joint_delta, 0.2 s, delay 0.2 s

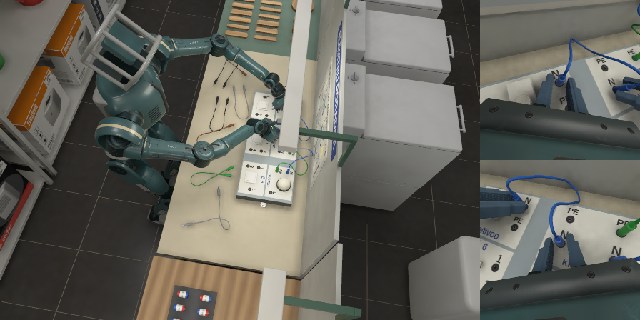R joints 73 -5 -96 46 -129 36 42, 654 117 61, 61 35 -71, 50 -87 0, 23. L joints 72 35 -91 56 -82 27 -19, 703 231 63, 62 -37 -69, -50 -86 1, 23. Torso joints 408. Base. Camera 558 -855 1572, -4 47 -88, 99 15 3

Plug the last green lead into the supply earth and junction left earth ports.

R536568484648461551590500 L534569472605454502579500 B500500500
